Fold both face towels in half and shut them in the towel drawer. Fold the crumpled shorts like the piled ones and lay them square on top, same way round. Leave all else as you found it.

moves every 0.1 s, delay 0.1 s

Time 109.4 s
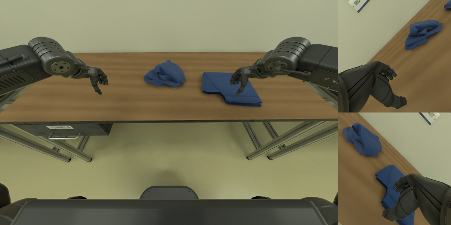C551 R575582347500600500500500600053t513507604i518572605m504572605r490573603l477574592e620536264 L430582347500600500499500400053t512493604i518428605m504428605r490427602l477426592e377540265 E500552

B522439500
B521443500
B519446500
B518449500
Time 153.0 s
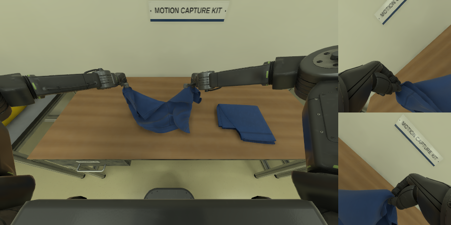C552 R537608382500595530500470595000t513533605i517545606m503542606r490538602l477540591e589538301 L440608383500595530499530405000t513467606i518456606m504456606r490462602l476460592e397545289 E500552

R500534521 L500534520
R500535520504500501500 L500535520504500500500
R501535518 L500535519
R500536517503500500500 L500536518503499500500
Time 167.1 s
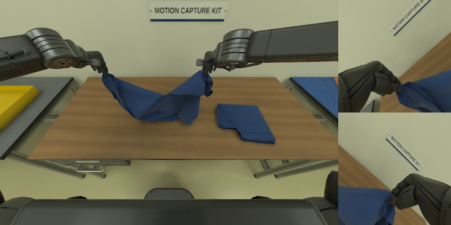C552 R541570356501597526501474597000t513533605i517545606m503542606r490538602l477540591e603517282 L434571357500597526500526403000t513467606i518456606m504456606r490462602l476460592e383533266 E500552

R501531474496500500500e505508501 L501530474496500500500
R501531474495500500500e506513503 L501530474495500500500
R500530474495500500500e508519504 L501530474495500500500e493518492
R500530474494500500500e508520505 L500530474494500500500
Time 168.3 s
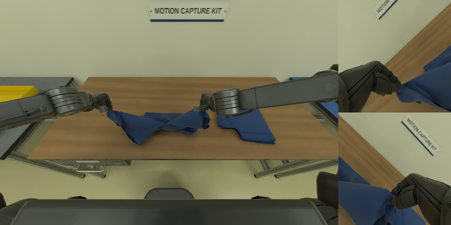C551 R541602331501600510501490600000t513533605i517545606m503542606r490538602l477540591e608531285 L434602332500599510500510401000t513466606i518456606m504456606r490462602l476460592e376548256 E500552

R500530474495500500500e498513508 L500530475495500500500
R500530474495500500500e498513508 L501530474495500500500i497522489e498511493
R500531474494500501500e497515508 L501530474494500500500
R501531475494500501500 L500531474494500500500
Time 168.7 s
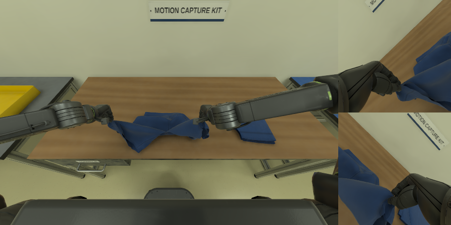C551 R541612323501600504501496600000t514533605i517545606m503542606r490538602l477540591e608536288 L434612324500600504500504400000t513466606i518456606m504456606r490462602l476460592e375551253 E500552

R501530475494500500500 L500530475494500500500e500509495
R501530474493500500500 L501530474494500500500e500510495
R500530474493500500500 L501530474493500500500e499509495
R500530474493500500500 L500530474493500500500
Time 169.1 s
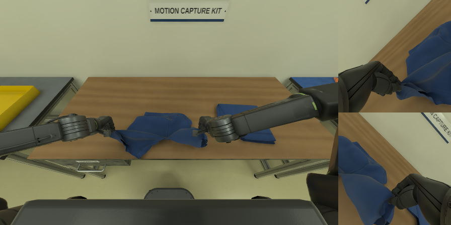C551 R541623315500600497501503600000t514533605i517545606m503542606r490538602l477540591e607542290 L434623315500600497500497400000t513466606i519456606m504456606r490462602l476460592e375555251 E500552

R500530474493500500500 L500530474493500500500
R500530474494500500500 L500530474493500500500
R501528475494500500500 L501528475494500500500
R501526477494500500500 L501525478494500500500
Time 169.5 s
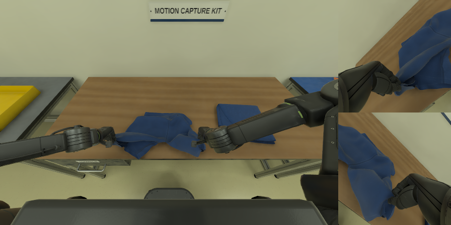C551 R541633306500599489501511599000t514533605i517545606m503542606r490538602l477540591e606549292 L434633307500599490500490401000t513466606i519456606m504456606r490462602l476460592e375558251 E500552

R501521482 L501521481
R500515486496500501500 L500516486496500500500
R500509491 L500509491e500505498
hold
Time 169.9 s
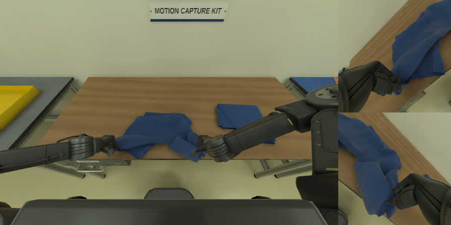C551 R541641300500599483501517599000t514533605i517545606m503542606r490538602l477540591e605555293 L434641300500599484500484401000t513466606i519456606m504456606r490462602l476460592e375559251 E500552

hold
hold
hold
hold
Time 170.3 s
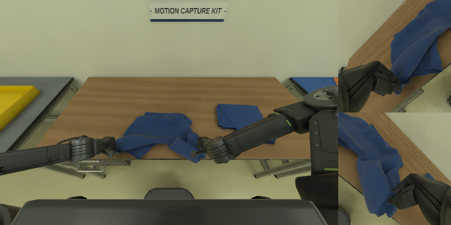C551 R540642299500598482501518598000t514533605i517545606m503542606r490538602l477540591e605556293 L434642299500599483500483401000t513466606i519456606m504456606r490462602l476460592e375560250 E500552

hold
hold
R501500500 L500500500
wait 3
R501507504501499500500 L497508501
R502515509e504515496 L494517502
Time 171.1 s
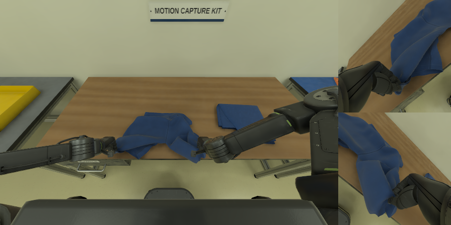C551 R541642299500598482501518598000t514533605i517545606m503542606r490538602l477540591e605556293 L434642300500599483500483401000t513466606i519456606m504456606r490462602l476460592e375560251 E500552

R503521513e505523493 L491524503500501500500
R504521514e505523492 L491524503
R503515510e503517494 L493517502
R502508505501500500500
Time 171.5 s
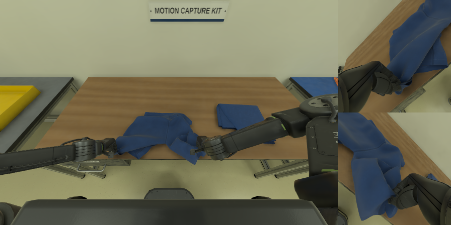C551 R541648303500598482500518598000t514533605i517545606m503542606r490538602l477540591e606561292 L431649301500599483499483401000t513466606i519456606m504456606r490462602l476460592e375562252 E500552

hold
hold
hold
Rt503528485i499484492m501491495r499502501l499502501 Lt503469483i497519491m500508495r499497501l500498501
Rt501510495i500498498m500504499r499510501l497509502 Lt501488494i499503498m500496498r499491501l498489502
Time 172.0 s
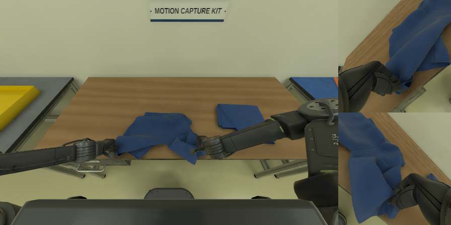C551 R542650305500599483500517599000t514533605i517545606m503542606r490538602l477540591e607564291 L430651301500599483499483401000t513466606i519456606m504456606r490462602l476460592e376562253 E500552

Rt499488500i500514500m500520501r498525502l498522501 Lt499512499i499486500m500482501r498478501l499480501
Rt498480500i499517500m500521499r499526501l500524500 Lt499522500i499481500m501480500r500476500l501475499
Rt498476500i499517499m500517499r501515499l502517499 Lt500525499i499481499m500483499r500481500l502482498
Rt499485500i500511499m500509498r502507498l501508499 Lt500515500m500492499r502490499
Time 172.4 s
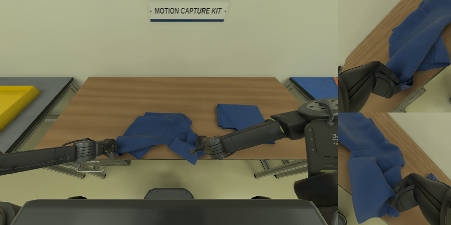C551 R542650304500599483500517599017t513526604i518555606m503557607r488559604l475558593e607564291 L430651301500599483499483401016t513473605i518446606m503442607r488444603l475442593e376562253 E500552

Rt500495500l501504499 Lt500505499r501496499
Li500499500
Rr500501500 Lt500499500
Lm500501500
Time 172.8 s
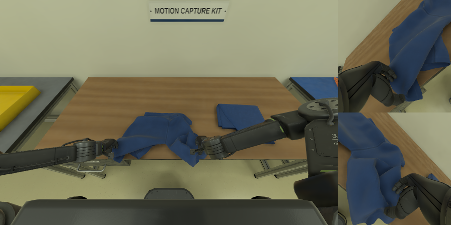C551 R542650304500599483500517599041t512512604i517566605m503566605r490565602l476567592e607564291 L430651301500599483499483401041t513487604i517434605m503434606r490434602l477433591e376562253 E500552

Rt500501500i500499500
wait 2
R500490499 L501487501
R501479499501500500500 L501474503
R501466500 L502458507502500501500
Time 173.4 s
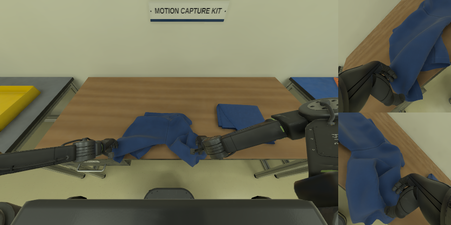C551 R542648304500599483500517599040t512513604i517565605m503566605r490566602l477567592e607563291 L431649301500599483499483401040t513487604i517435605m503435606r490434602l477433591e375562252 E500552

R502460502502500500500 L503451511
R503460503 L505456516503500500500
R503465505502500500500 L507467521503499500500
R504475507503500500500 L510480529504499500500
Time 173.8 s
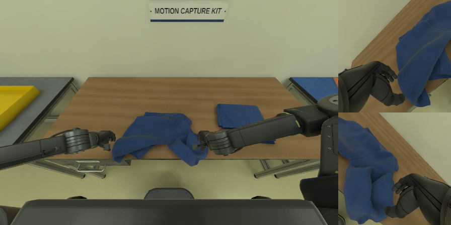C551 R542636306500599485500515599040t512513604i517565605m503566605r490566602l477567592e610557289 L431635306500599485499485401040t513487604i517435605m503435606r490434602l477433591e374559248 E500552

R505483511504500500500 L514488536505500500500
R507490519505501500500 L518492544506500500500e513499544
R508494527506500500500 L522494550507500500500e517498550
R508497536507500500500 L525495554507500500500
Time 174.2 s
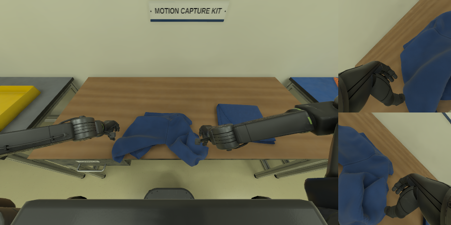C551 R544630310500599489501511599040t512513604i517565605m503566605r490566602l477567592e613552286 L436631318500600490500490400040t513487604i517435605m503435606r490434602l477433591e376558257 E500552

R508498540508500500500e500494501 L526496556507500500500
R507498541507500500500e499497502 L527497554506500500500
R506499540506500500500e499504502 L527499552505500500500
R504503538e497509504 L526502550504500500500
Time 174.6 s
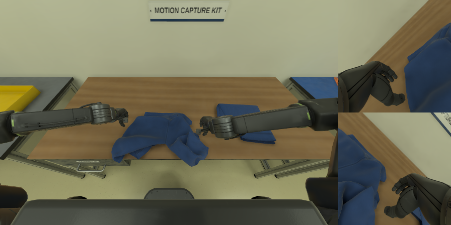C552 R546629323500600497500503600040t512513604i517565605m503566605r490566602l477567592e613551285 L444629337500600497500497400040t513487604i517435605m503435606r490434602l477433591e383557274 E500552

R503507536e493509508 L525507547
R501511532e490507511 L524511544
R500513529e488506512 L522513539e521507523
R499512523e489506510 L518513531e526509524
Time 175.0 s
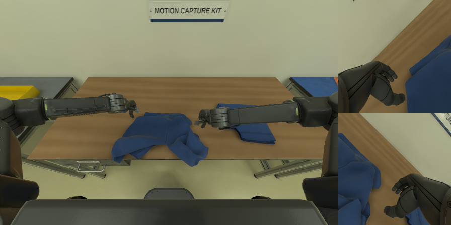C552 R547632335500600499500501600040t512513604i517565605m503566605r490566602l477567592e611553287 L452632352500600499500499400040t513487604i517435605m503435606r490434602l477433591e394558287 E500552

R499510517e492505508 L513511523
R499506509e493505506 L508507513
Re497502503 L504503506
R500500501501500500500
